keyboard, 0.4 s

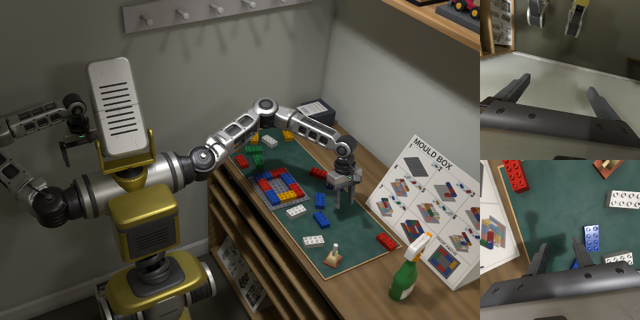R 385 1135 1197, 10 97 -21, -89 -1 -46, 46. L -487 1041 1285, 0 100 0, -89 0 -46, 110. Base. Camera 1216, 2 63 78, 100 -3 0

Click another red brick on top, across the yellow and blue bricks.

R> d83 f5 s71 k7 q2 l4
